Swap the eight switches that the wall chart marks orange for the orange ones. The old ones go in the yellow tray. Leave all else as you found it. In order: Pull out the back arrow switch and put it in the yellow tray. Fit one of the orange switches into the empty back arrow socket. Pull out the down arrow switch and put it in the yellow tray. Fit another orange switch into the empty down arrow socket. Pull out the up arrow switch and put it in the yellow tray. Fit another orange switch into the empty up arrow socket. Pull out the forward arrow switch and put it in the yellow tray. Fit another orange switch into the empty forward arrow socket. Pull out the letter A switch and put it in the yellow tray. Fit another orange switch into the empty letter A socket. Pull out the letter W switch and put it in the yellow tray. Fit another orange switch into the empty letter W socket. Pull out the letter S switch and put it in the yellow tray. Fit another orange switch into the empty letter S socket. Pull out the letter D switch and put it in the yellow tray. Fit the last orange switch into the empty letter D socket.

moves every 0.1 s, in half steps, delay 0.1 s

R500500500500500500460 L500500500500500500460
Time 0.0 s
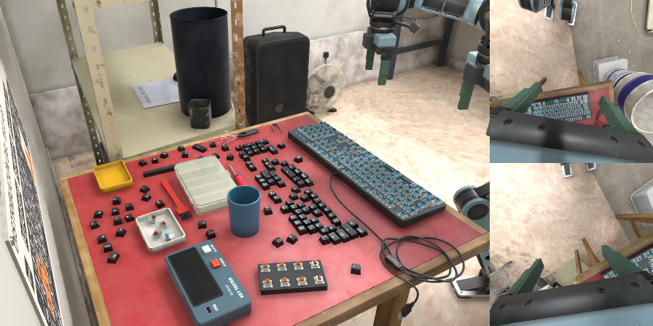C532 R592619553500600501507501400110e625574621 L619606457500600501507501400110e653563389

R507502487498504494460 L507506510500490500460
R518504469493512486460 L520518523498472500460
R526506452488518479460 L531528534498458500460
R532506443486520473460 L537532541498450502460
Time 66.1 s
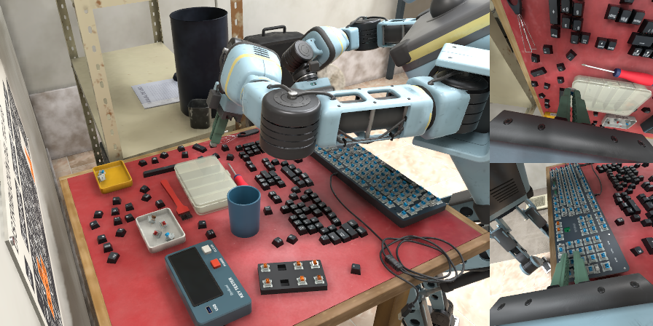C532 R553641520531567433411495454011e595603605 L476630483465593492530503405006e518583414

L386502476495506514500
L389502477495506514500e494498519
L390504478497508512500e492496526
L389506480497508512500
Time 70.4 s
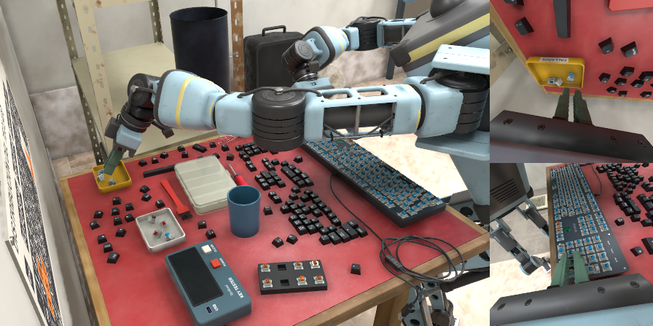C532 R553641520531567433411495454011e595603605 L420635459447584488522500403010e515587427

L573466440502502486500
L577470439503502483500e533480412
L579474438503504483500e536482417
L579478438501504484500
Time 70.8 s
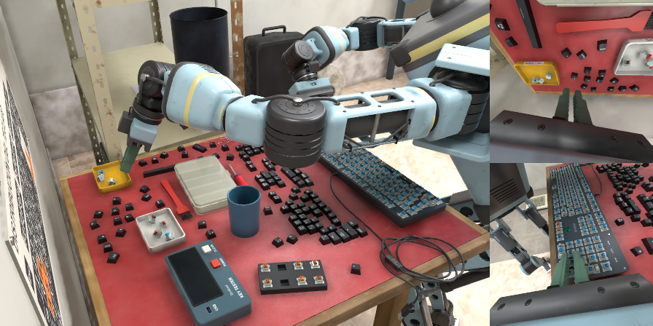C532 R553641520531567433411495454011e595603605 L435626447456589490520499402010e520583407

L579482435501502484500
L579484435501502482500
L580484437501504482500
L580486437503504483500
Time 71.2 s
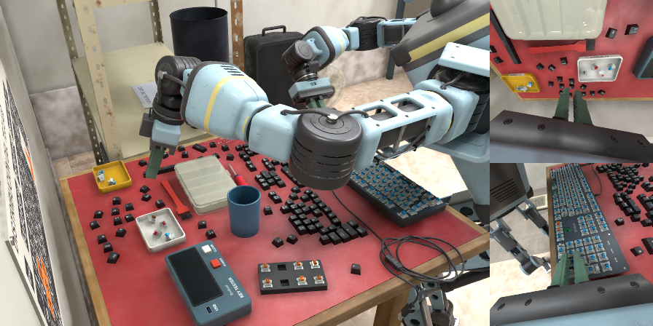C532 R553641520531567433411495454011e595603605 L452621433465593492518498402010e530582390

L580488437503504483500
L582490436501504482500
L582492436501502482500
L579498435503502483500
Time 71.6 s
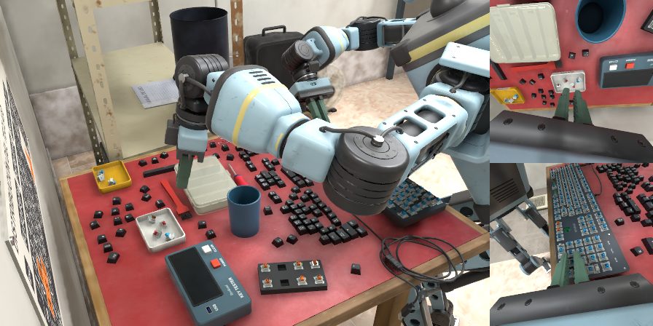C532 R553641520531567433411495454011e595603605 L470618420476597495514498401010e542583377

L579510435503504483500
L579524438504504482500e567516456
L574540441504504482500e568520461
L569552445503504483500e567520466
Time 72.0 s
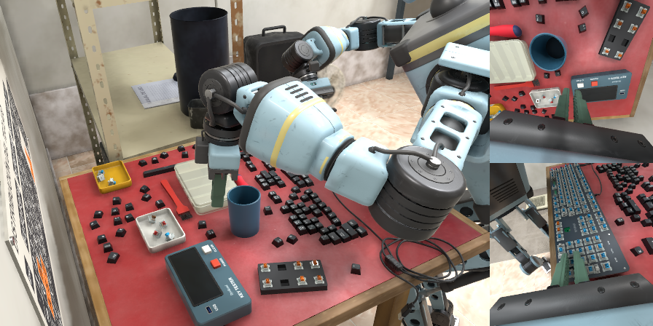C532 R553641520531567433411495454011e595603605 L488620406488599498511499401010e557586367

L562558450502502486500e563516471
L556558454502502486500e555512477
L543546467503502490500
L528530477
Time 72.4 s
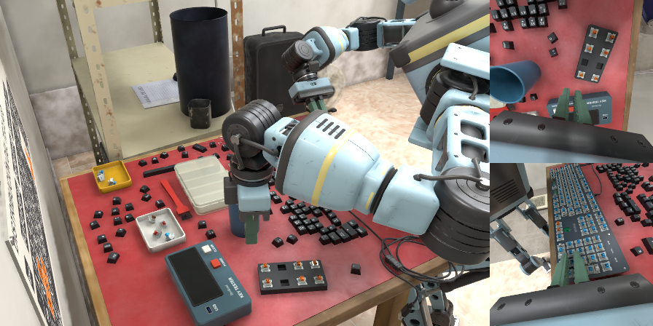C532 R553641520531567433411495454011e595603605 L502631394499600500509500400010e571589361

R500522500 L515514489
hold
hold
hold
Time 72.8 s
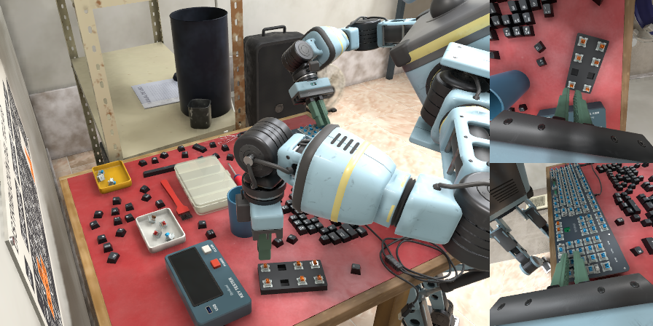C532 R553641520531567433411495454011e595603605 L507635391500600500509500400010e576590359

hold
hold
L497502500
hold
L497500500
L497500500
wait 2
L500512500
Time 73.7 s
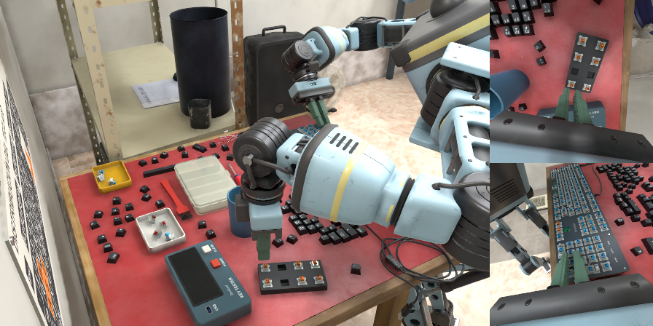C532 R553641520531567433411495454011e595603605 L506635391500600500509500400010e576590359

L503524500
L503532500499502498500
L501532502
R500520500 L500526503
